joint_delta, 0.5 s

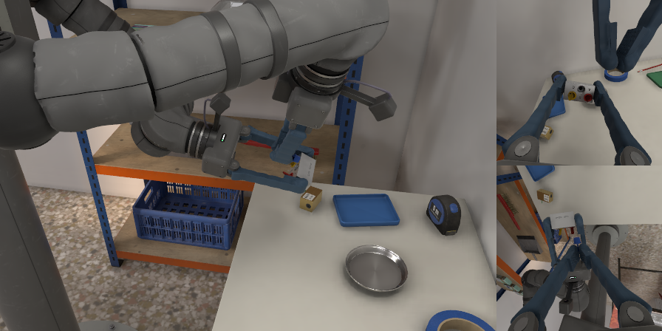R joints 89 7 -81 49 -112 119 -2, 603 19 259, -29 29 -91, 6 -94 -32, 0. L joints 38 22 -65 112 1 -98 82, 627 70 196, 97 8 -22, 0 -94 -34, 49. Camera 696 -534 614, -21 80 -56, 97 26 0

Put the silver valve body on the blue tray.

R456505515547500462565501 L488470481481441491529490
